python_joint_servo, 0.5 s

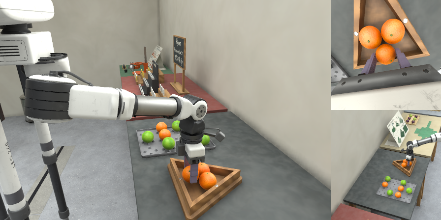R joints 77 102 -103 108 -82 75 24, 675 -205 864, -1 0 -100, 6 -100 0, 52. Torso joints 633. Base. Camera 516 -804 1325, 13 92 -37, 99 -14 -2
arm.servo_j([1.347, 1.778, -1.794, 1.878, -1.432, 1.304, 0.426])
arm.gripper.move(0.052)
torso.move(0.633)
base.move(0.000, 0.000, 0.000)

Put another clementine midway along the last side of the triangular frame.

arm.servo_j([1.342, 1.764, -1.813, 1.876, -1.453, 1.289, 0.432])
arm.gripper.move(0.069)
